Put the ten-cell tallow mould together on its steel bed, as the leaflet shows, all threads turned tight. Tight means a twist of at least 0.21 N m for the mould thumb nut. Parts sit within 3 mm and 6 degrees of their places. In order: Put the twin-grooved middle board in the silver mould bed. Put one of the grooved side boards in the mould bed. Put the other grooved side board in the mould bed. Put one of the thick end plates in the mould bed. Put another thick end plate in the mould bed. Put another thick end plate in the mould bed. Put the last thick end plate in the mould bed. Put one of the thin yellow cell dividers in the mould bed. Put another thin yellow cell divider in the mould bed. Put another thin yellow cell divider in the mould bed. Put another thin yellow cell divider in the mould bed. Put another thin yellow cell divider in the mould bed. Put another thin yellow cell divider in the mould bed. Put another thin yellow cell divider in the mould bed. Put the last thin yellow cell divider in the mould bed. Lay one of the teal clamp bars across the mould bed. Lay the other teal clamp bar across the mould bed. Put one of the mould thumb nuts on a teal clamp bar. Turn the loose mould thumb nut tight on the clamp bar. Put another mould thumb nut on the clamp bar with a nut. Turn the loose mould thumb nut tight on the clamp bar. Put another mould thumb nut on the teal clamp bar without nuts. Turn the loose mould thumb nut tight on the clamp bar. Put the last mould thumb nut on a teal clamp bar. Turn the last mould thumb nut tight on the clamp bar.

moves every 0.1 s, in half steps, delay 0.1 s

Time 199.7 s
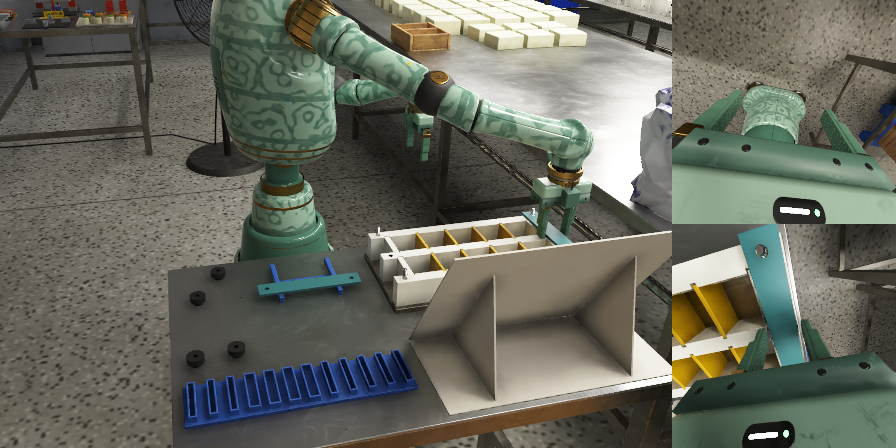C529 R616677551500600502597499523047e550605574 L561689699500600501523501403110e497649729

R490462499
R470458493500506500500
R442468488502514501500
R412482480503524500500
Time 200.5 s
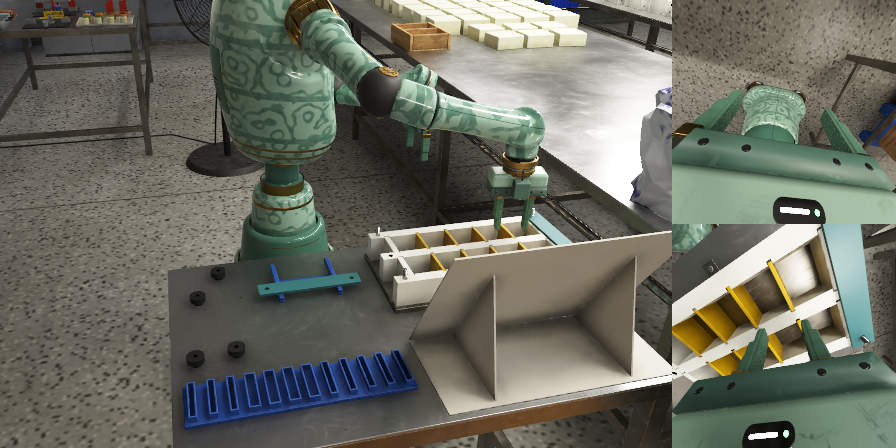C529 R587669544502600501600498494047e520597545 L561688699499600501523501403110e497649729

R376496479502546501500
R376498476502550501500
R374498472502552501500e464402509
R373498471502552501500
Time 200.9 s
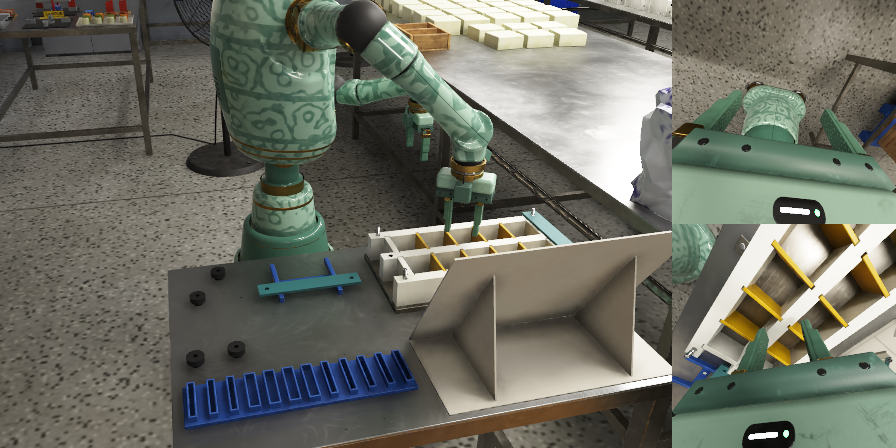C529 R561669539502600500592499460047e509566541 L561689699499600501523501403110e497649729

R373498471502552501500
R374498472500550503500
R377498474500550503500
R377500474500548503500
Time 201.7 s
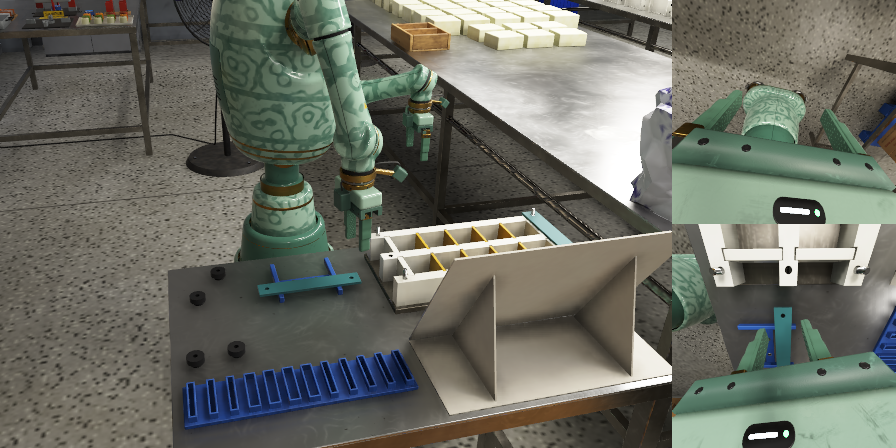C529 R506669527501600500541500409047e489546544 L561688699500600501523501403110e497649729

R428506486500530503500
R442516488499520502500
R448530487
R458544491
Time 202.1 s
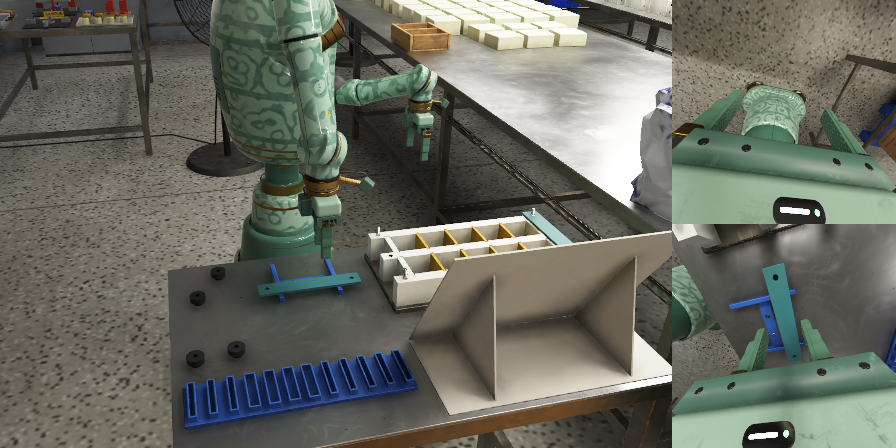C529 R490672524501600500523500403047e479548544 L561689699500600501523501403110e497649729

R471554494
R484550497
R496540499
R499524502
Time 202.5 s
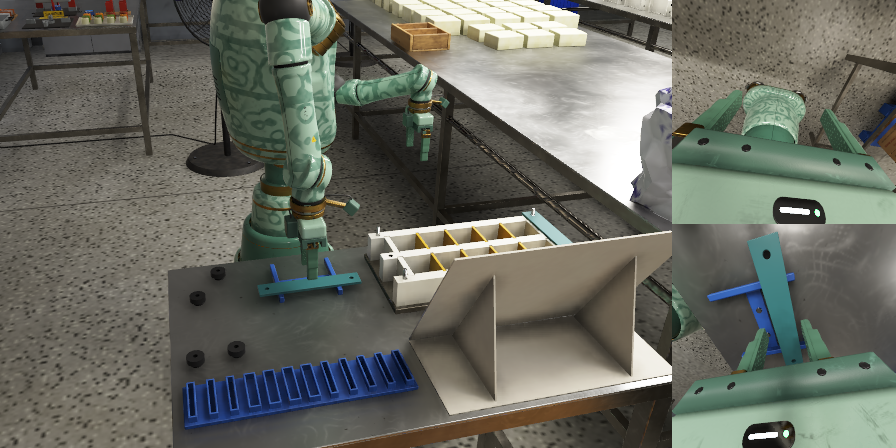C529 R485683523500600500523500403047e476557541 L561688699500600501523501403110e497649729

hold
R500500500
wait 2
R500500500
R500512500
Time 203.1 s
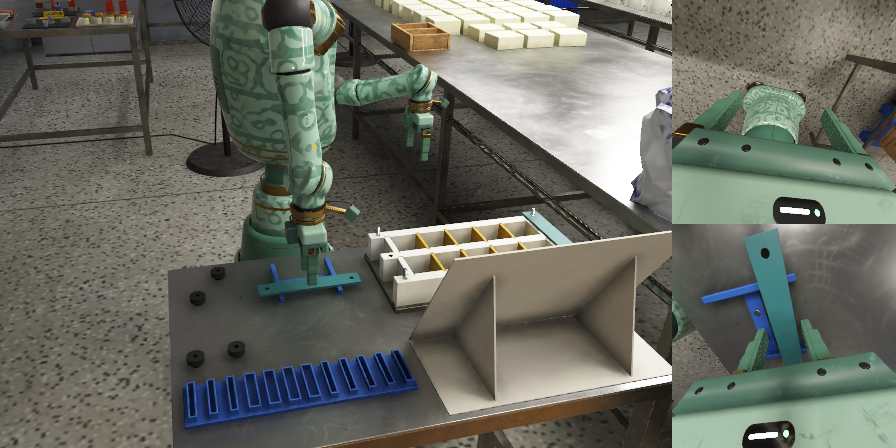C529 R485685522500600500523500403047e477560540 L561688699500600501523501403110e497649729

R502522501
R502524501
R500518500
R500508500
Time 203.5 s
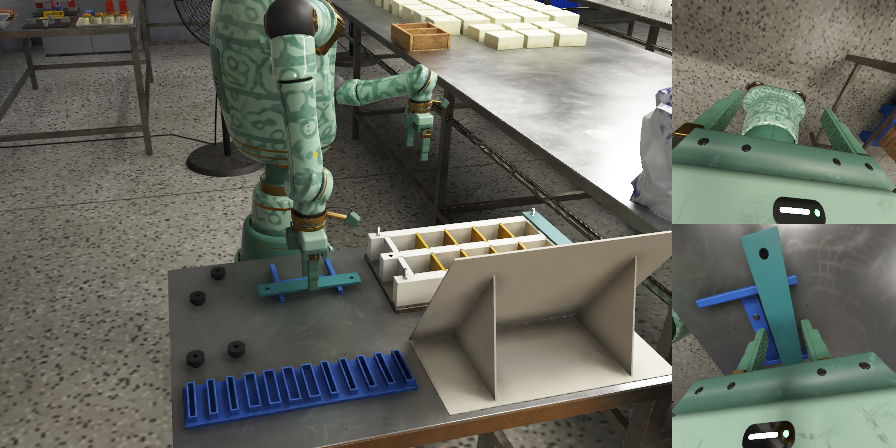C529 R485689523500600500523500403047e478564539 L561688699500600501523501403110e497649729

R500502500502500501460
R498500499502500501460
R498500499500500500460
R500500500500500500490
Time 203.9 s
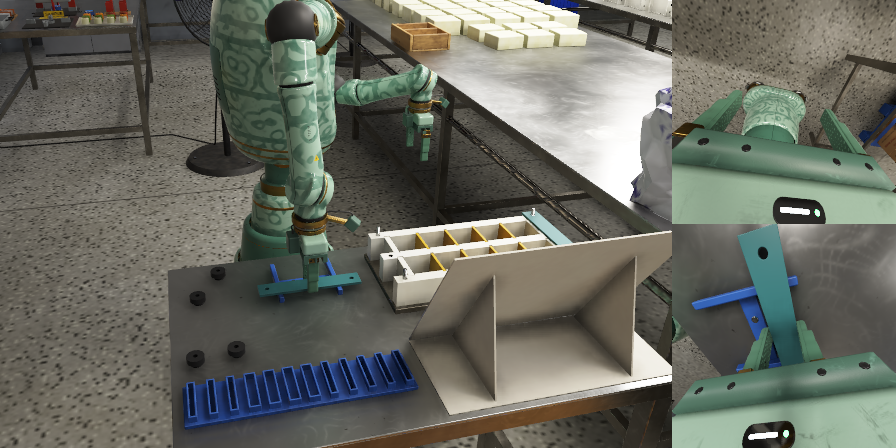C529 R485690523500600501523501403035e478565539 L561688699500600501523501403110e497649729

R499496502500500500490
R499476502500500500490
R499450502
R499426502
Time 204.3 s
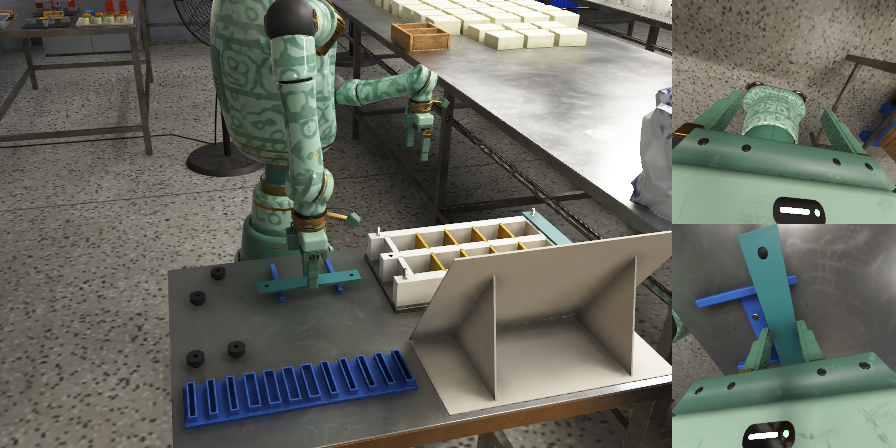C529 R485687522500600500523500403036e478563539 L561688699500600501523501403110e497649729

R502414501
R513416503500504500500
R527428505500510500500
R542454507500534500500
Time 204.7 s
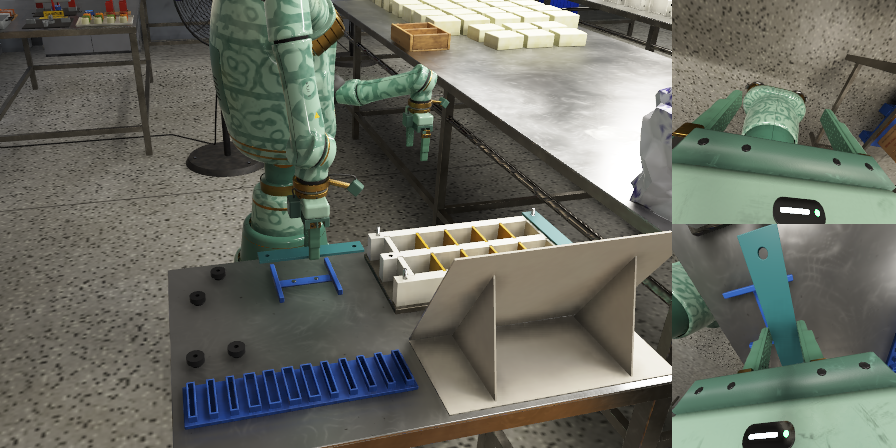C529 R487669523499600500521500402036e475548544 L561688699500600501523501403110e497649729

R550480509500558500500
R556496511500568500500
R556498511500570500500
R555498513498570499500
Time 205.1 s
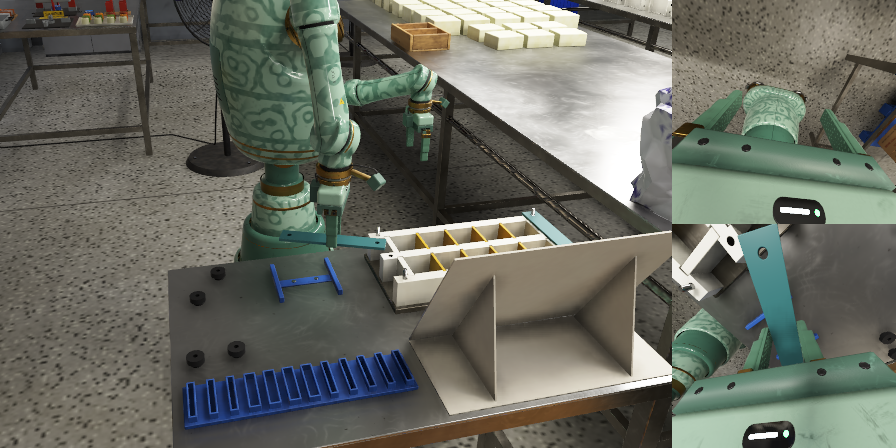C529 R499666525499600500477500403036e485543546 L561688699500600501523501403110e497649729

R553496511498570499500
R553496511500570500500
R555498510500570500500
R559498511498570499500
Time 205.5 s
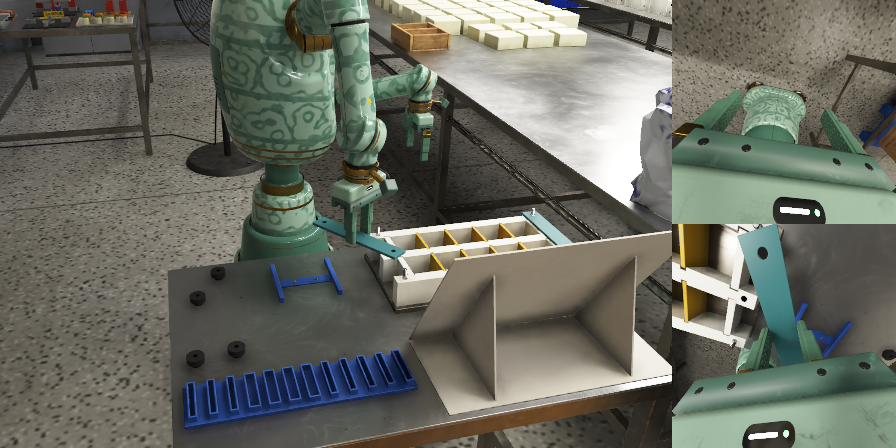C529 R511665527499600500429500429036e499542547 L561688699500600501523501403110e497649729

R561496512498568499500
R555498510500556500500
R545504509500544500500
R529514506500524500500
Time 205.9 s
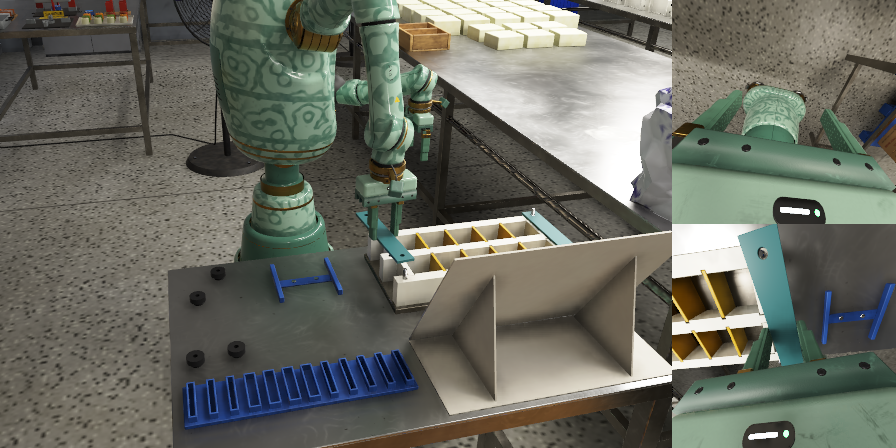C529 R524666530500600500405500470036e511542550 L561689699500600501523501403110e497649729

R513520503
R503512503500500497500
R500500500
R497496500500500500500
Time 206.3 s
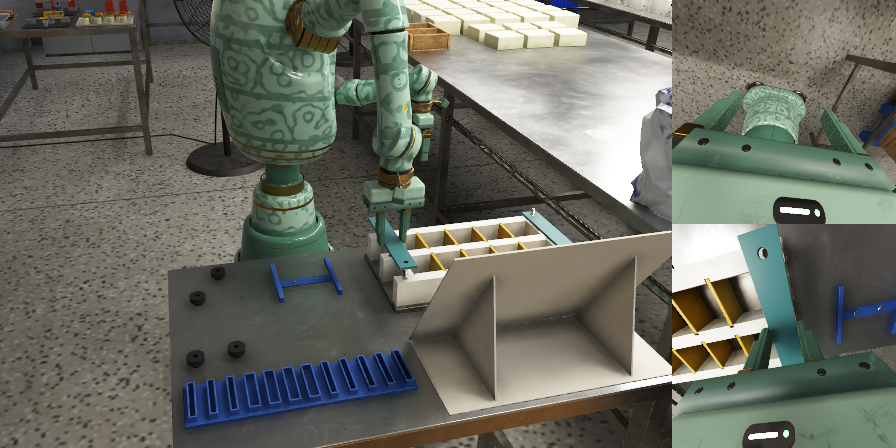C529 R527670530501600500403500476036e515546550 L561689699500600501523501403110e497649729

hold
R500498500
hold
hold
R500504500
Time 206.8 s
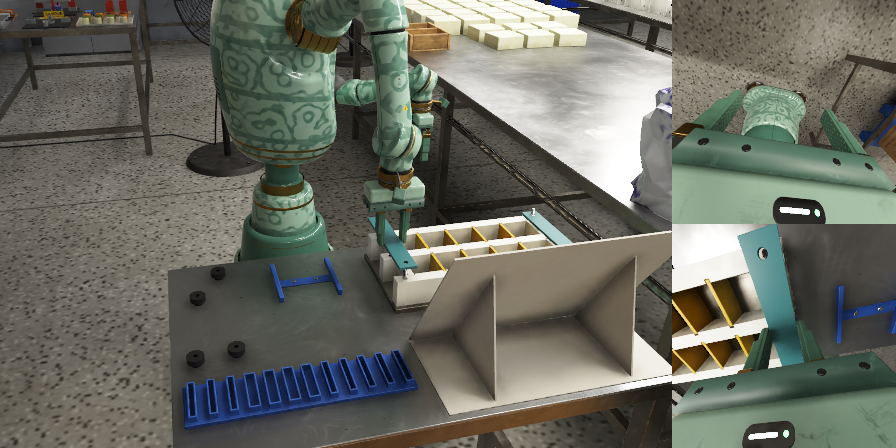C529 R527670530500600500403500476036e515546550 L561689699500600501523501403110e497649729

R500510500
R500514500
R500512500
R500506500
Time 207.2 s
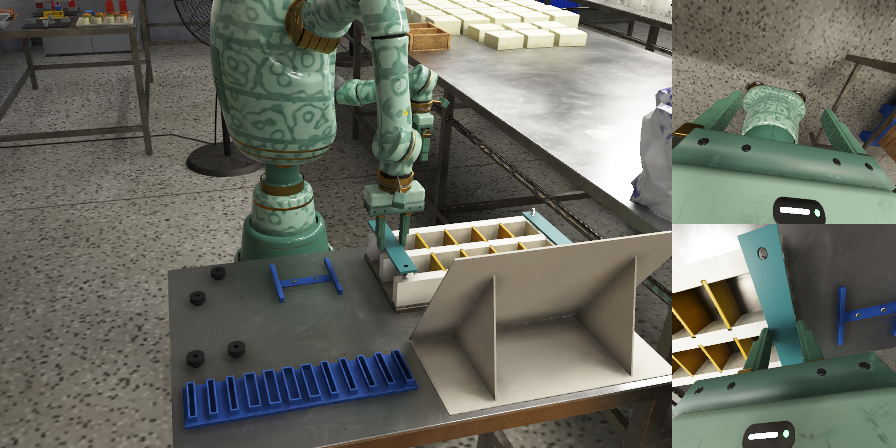C529 R527672530500600500403500476036e516548549 L561689699500600501523501403110e497649729

hold
hold
R499498502
R497502500
R497504500
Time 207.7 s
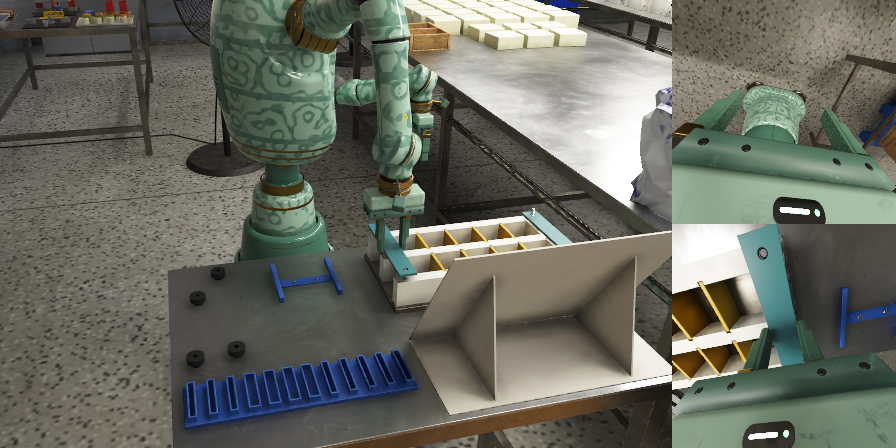C529 R527673530500600500403500476036e516549548 L561689699500600501523501403110e497649729

R498506499
R498508499500500503500
R497508500
R497506500500500500500
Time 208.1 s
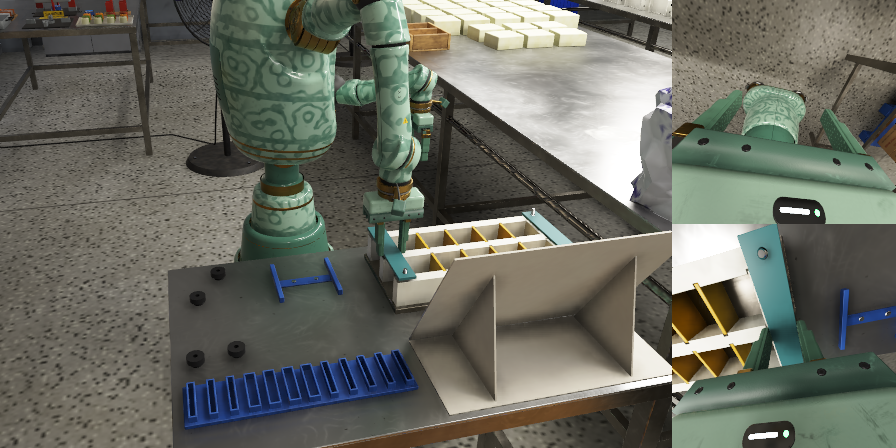C529 R527675530499600500403499476036e517551548 L561688699500600501523501403110e497649729

R499496502
hold
hold
hold
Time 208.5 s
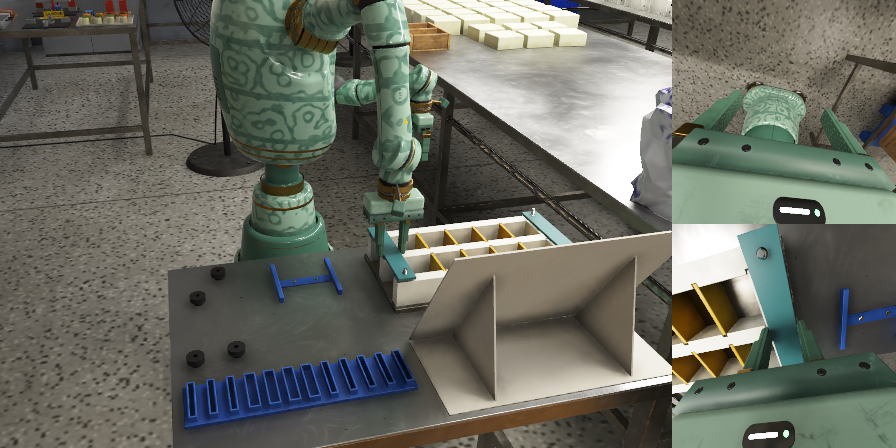C529 R527676530499600500403499477036e517551548 L561689699500600501523501403110e497649729

hold
hold
R498498499
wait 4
R499496502
R499492502
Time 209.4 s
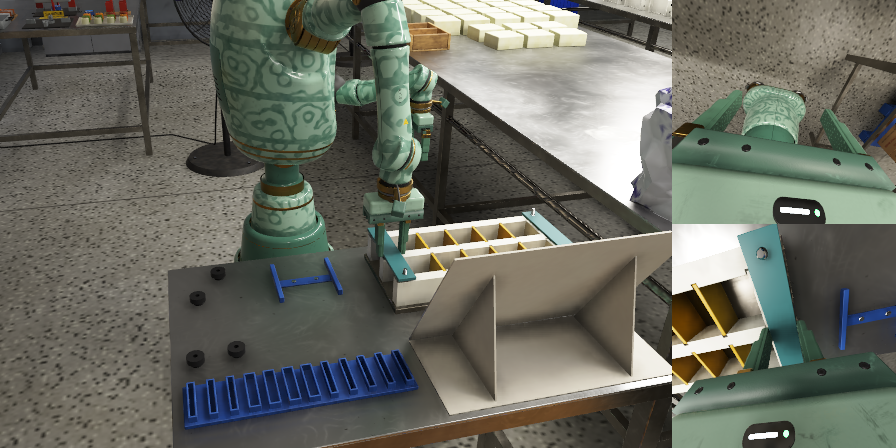C529 R527676530499600500403499477036e516551548 L561689699500600501523501403110e497649729

R499488502
R499490502501500498500
hold
R500502500
